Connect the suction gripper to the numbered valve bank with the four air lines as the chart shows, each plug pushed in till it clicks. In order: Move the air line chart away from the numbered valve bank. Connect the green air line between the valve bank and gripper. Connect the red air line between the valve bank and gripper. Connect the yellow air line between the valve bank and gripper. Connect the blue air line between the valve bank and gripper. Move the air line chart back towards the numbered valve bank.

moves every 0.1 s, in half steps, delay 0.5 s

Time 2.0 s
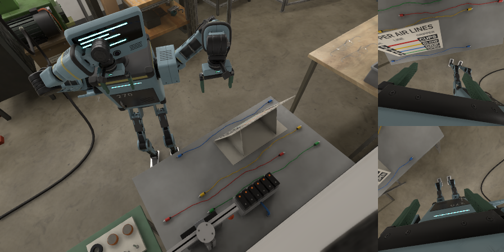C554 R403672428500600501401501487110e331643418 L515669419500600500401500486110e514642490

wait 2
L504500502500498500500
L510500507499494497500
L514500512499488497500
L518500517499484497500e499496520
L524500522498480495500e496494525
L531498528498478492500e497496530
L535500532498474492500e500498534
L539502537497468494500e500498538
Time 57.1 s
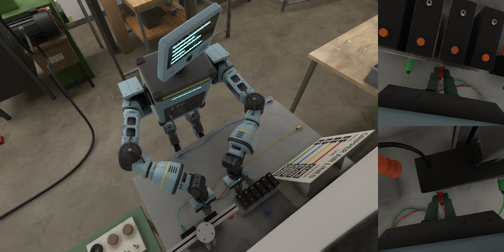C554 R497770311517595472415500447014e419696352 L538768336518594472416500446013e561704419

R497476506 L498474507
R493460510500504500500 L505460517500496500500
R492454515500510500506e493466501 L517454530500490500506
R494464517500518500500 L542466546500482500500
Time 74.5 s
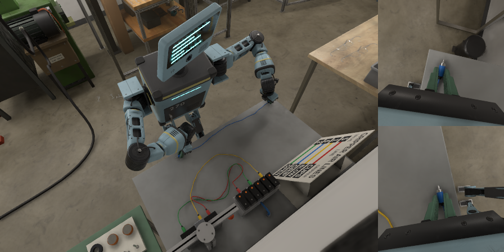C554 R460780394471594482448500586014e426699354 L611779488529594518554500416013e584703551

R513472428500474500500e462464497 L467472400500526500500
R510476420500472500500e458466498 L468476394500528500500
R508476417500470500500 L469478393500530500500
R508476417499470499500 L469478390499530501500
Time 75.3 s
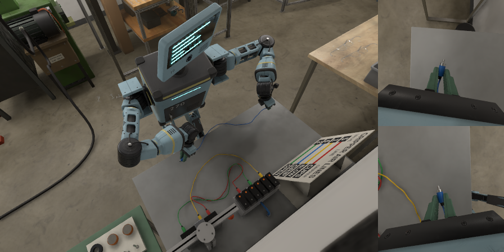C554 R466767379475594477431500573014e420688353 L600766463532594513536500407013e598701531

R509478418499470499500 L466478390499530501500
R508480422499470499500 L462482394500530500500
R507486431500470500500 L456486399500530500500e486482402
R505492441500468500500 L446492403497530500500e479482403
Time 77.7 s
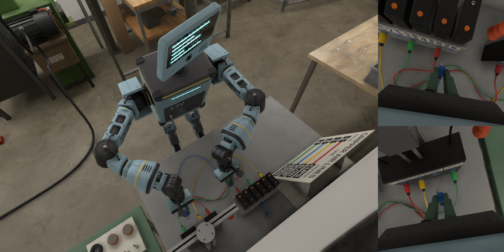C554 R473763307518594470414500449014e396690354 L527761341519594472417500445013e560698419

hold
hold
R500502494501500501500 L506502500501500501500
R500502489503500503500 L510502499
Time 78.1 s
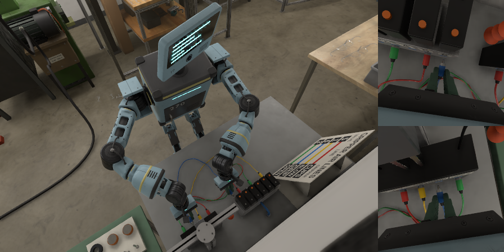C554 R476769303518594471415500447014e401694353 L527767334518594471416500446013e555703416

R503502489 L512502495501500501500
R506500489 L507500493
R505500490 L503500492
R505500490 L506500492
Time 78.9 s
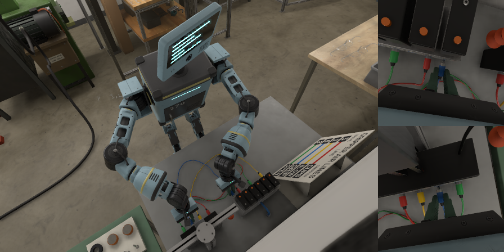C554 R477770300517595472415500447014e404695353 L529768333517594472416500446013e554704416

R505500490 L507500490
R509500486 L509500486
R509500483 L511500485
R511500482 L512500484
R512500481 L513500482
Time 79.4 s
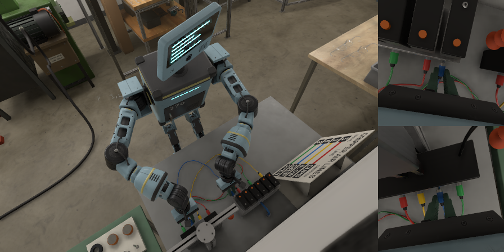C554 R477770300517595473415500447014e405696352 L529768333517595473416500446013e554704416

R511500482 L513500482
hold
hold
R505500490 L506500492
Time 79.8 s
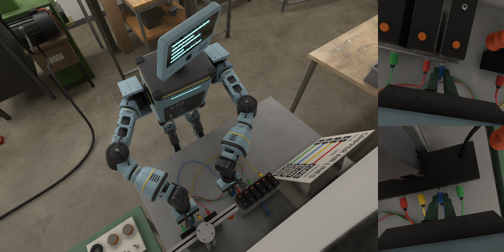C554 R477770300516595473415500447014e406696352 L529768333517595473416500446013e553704416

R503500494 L504500496
R501500499 L501500499
R499498501 L501500501
hold
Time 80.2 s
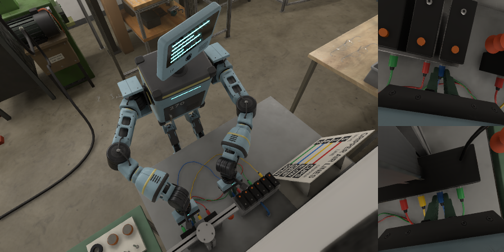C554 R478770299516595473415500447014e407696352 L530768332517595473416500447013e552705415

R499498501
L501500501
hold
hold
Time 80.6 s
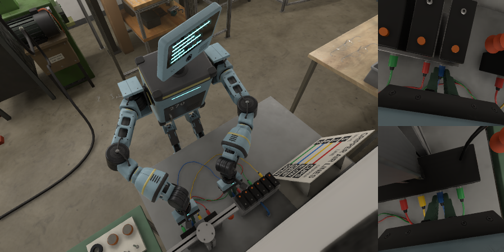C554 R478770299517595472415500447014e406696352 L530768332517594472416500446013e553704416

hold
R499498501500500500512 L500500503501500499512
hold
L499498501500500500500
hold
R499498501 L499494499
R500492503 L499486501
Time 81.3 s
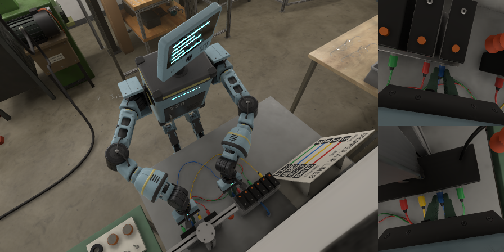C554 R478770299517594472415500447014e405696352 L530768332517594472415499447013e553704416

R498482504 L498474510501498501500
R495472507e493478501 L502464520501496504500e525472510
R491466511500502500500 L510462534501492507500e543468517
R487464518 L520466552502486511500
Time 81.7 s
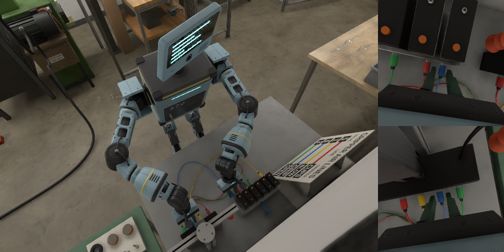C554 R477769299517594472415500447026e405696352 L530768332518594472416500447025e553704416

R476470524500506500504 L530476568505478517531
R469474531500508500500 L539486581506474521500
R463486539500510500500 L544498590506472524500
R459492544500512500500 L548502591506470524500e586504573
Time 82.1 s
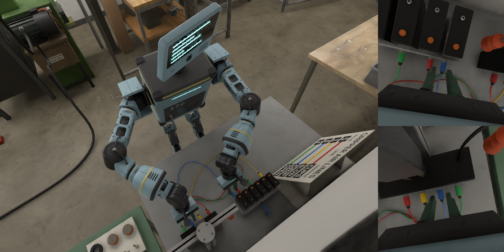C554 R477766300517594472415500447026e404693353 L530763334517595473416499445025e556701417

R456496546500514500500 L549500591507470526500e580502578
R453496546500514500500 L549500591509470524500
R451498547501512501500 L547502593509470524500
R453494546500512500500 L547500590507470526500
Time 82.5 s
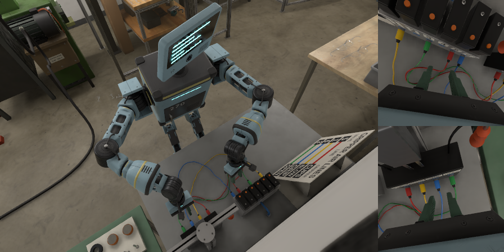C554 R471759306516594471413500451030e397689354 L537757350508597477427490432048e572697426

R454496548500514500500e455496519 L549500591507470526500
R454496548500514500500e457496521 L547498590506470524500
R453496546501512501500e455500522 L547500590506470524500
R453496546500512500500e455500525 L549498588507470526500
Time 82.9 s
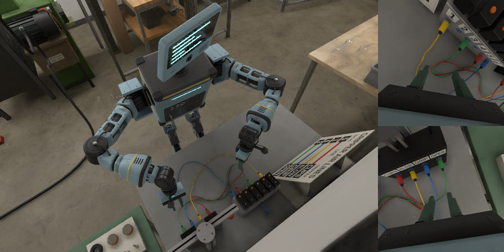C554 R461758316513594469408500460030e385687357 L547757370495598482447482417056e589699443

R453498546500514500500e454502526 L549498588507470526500
R454496548500514500500e456508526 L547498587506472524500
R454498548501512501500e456514526 L547502590508472523500
R456494543500512500500e459512529 L549496586506470524500
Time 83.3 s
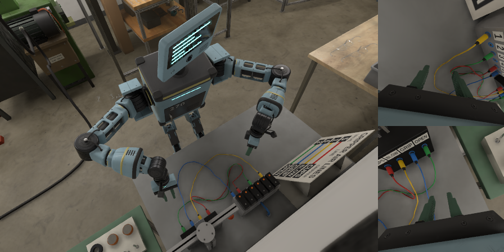C554 R451757326510594467405500469030e375686361 L557757389481597483470478407056e601701465

R462496538500512500500 L549496586506470524500
R469498531500508500500 L549498586508472523500
R479502522501506501500 L549500588508472523500
R488498511 L550496587506470524500
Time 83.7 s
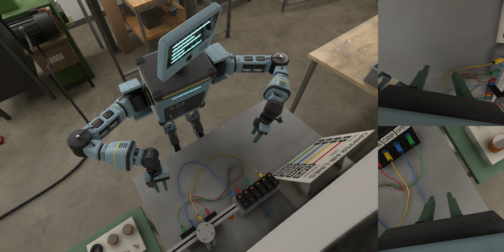C554 R441756336507594466402500479030e365687367 L568757409467592482496479402056e606702490

R496498504 L552496586506470524500
L550498587506470524500
R500500500 L549498586506470524500e463494569
L549498586506472524500
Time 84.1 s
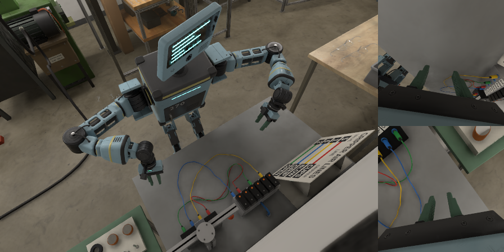C554 R434755344505594466401500486030e357690373 L578756427455586477521485403056e604701514

L550496584506472524500
L550498587508472523500
L550498587508470523500
L550496584506470524500
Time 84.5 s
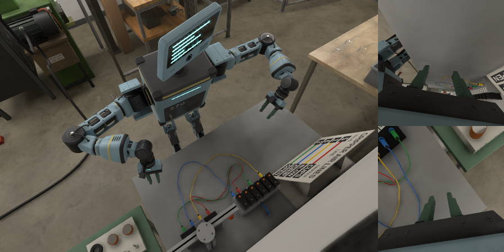C554 R433755345504594466401500487030e355691374 L589756446446578469544495410056e596698534

L552498586506470524500e479502525
L552498586508472523500
L553498584508472523500
L552498586506470524500
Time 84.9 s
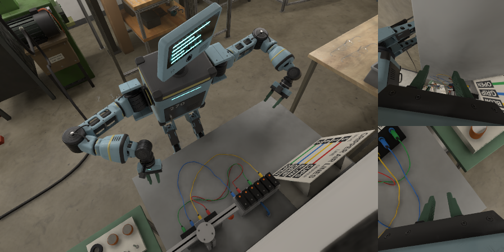C554 R433755345504594466401500487030e355691374 L598755463441570461560506420056e588696545

L552496586505470523500
L552496583506472521500
L549498577506474521500
L542500567505476520500e516518482
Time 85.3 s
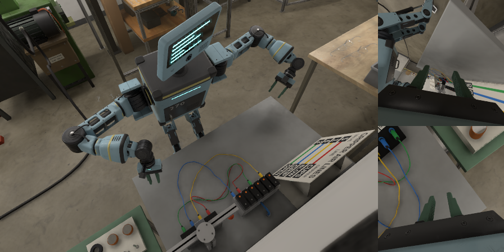C554 R433755345504594466401500487030e355690374 L611754483439560449575524438056e583696551

L533500551504482516500e511524485
L523498534504488510500e509520489
L511498517503494506500
R500502500 L503502506
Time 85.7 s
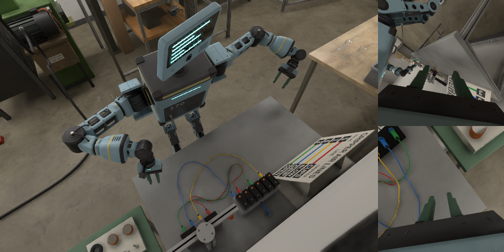C554 R433755345504594466401500487030e355690374 L622753502441552438581540457056e584695551

hold
hold
L500500500
B500501499
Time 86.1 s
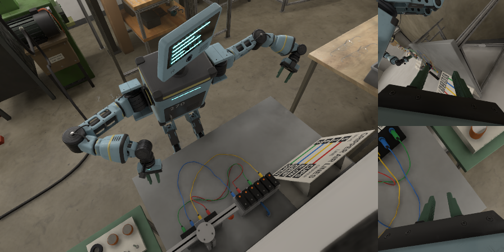C554 R433755345504594466401500487030e355691374 L628753512444547432581549468056e586699548

B500504495
B500509489
B500513483
B500518477
B500521472
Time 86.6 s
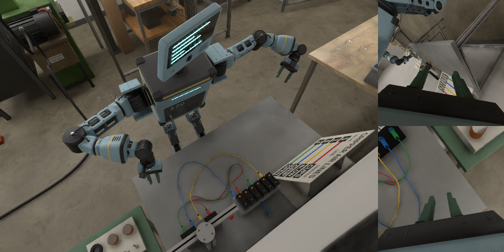C554 R433755345504594466401500487030e355691374 L628753512444547432581549468056e587700547

B500525467
B500528463
B501531460
B501533457
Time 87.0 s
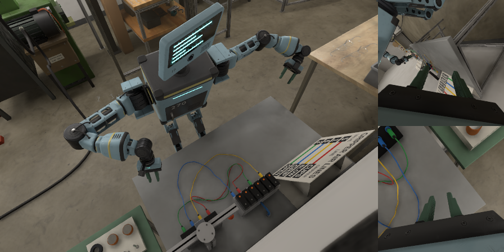C554 R431755347503594466401500490030e355691379 L632753508442547434580549466056e592700545

B501536454
B501537451
B501537451
B501538450
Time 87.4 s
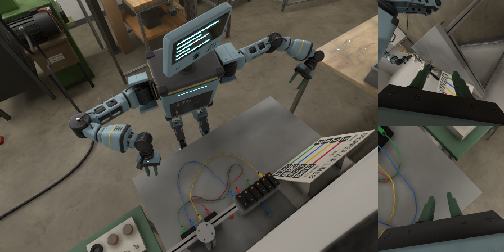C554 R428755357499594466400500501030e356691394 L646753495435547441576549457056e607700537

B501538451
B501537451
B501535453
B500534456
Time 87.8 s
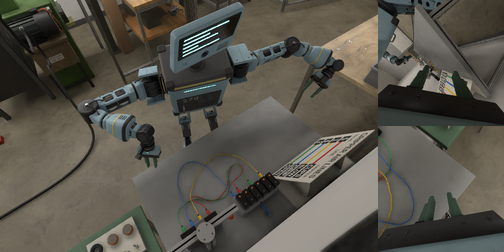C554 R426755369494594466401500515030e359691415 L661753475427547450569549447056e628700522

B500531459
B501528463
B501525467
B500522471
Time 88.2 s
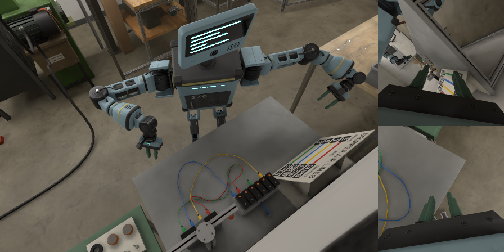C554 R426755382489594467404500529030e366691438 L674753452421547462560549437056e648700504

B500518476
B500514482
B500510488
B500505493
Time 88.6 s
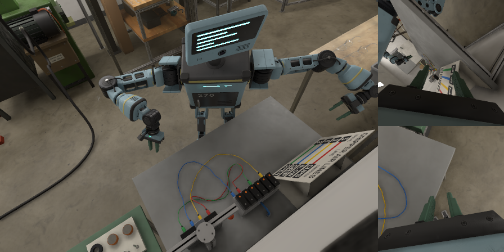C554 R427755392486594469409500541030e375691456 L681753432417547471552549430056e663700486

hold
hold
hold
hold
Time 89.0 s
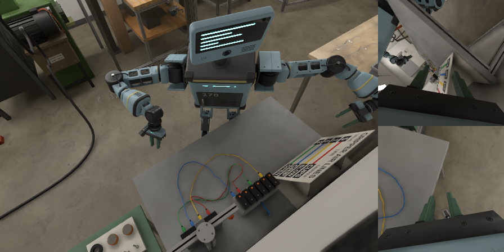C554 R428755398484594470411499547030e381691466 L684753421415547477547550427056e670700474

hold
L495502487
L485504472
L472508449
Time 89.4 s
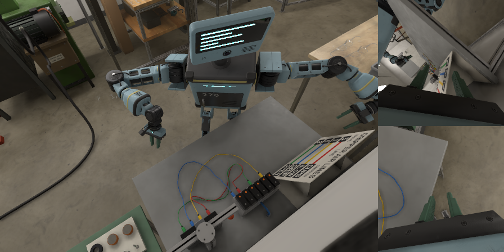C554 R428755399483594470412500547030e382691467 L684753420415547478547549427056e671700472

L461512431500498500500
L447520428
L440526437
L438530455
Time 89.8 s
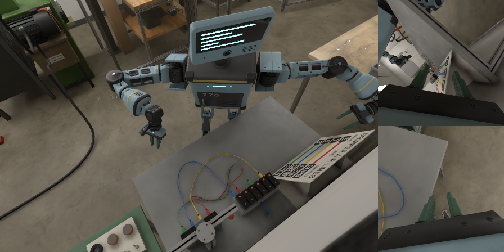C554 R428755399483594470412500547030e382691467 L683753418415547477547549427056e671700472

L441532471
L454526484
L471516492
L486508497
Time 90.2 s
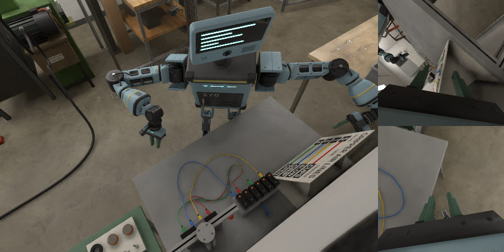C554 R428755399483594470412499547030e382691467 L674757404415547477547550427056e671700468

hold
hold
hold
L500500500500500500460
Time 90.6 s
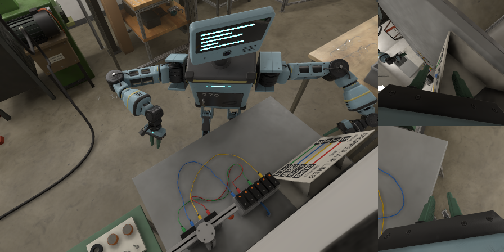C554 R428755399483594470412499547030e382691467 L663762398415547477547550427056e671700467

L500500500500500500460
L500500500500500500460
L500500500500500500463
hold
hold
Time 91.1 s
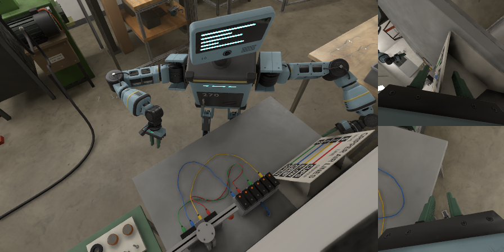C554 R428755399483594470412500547030e382691467 L661763398415547477547549427056e671700468

hold
hold
hold
hold
